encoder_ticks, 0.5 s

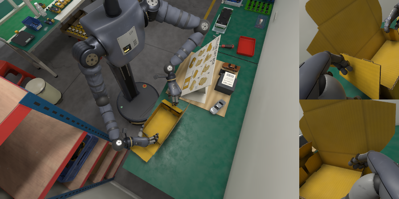R joints 7 15 19 80 78 -82 -25, 481 -235 878, -14 79 -60, 95 27 13, 94, tips 31 -11 123, 21 98 125, 5 98 125, -7 104 121, -25 80 111. L joints 69 36 -116 119 -10 -55 106, 446 20 908, 23 -27 -93, -87 38 -32, 54, tips 15 -12 124, 23 -81 125, 6 -81 125, -10 -40 66, -21 -39 59. Torso joints 792. Base. Camera 648 -331 1815, -32 25 -91, 72 70 -6
2124,2214,2261,2963,2932,1116,1763,94,31,-11,123,21,98,125,5,98,125,-7,104,121,-25,80,111,2836,2461,723,3402,1932,1425,3257,54,15,-12,124,23,-81,125,6,-81,125,-10,-40,66,-21,-39,59,792,0,0,2048

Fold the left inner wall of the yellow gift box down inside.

2130,2214,2258,2944,2926,1117,1768,92,27,-10,124,21,98,125,4,98,125,-13,103,121,-24,79,111,2827,2382,702,3324,1850,1458,3217,55,15,-12,124,24,-82,125,6,-82,125,-10,-40,66,-21,-39,59,791,0,0,2048
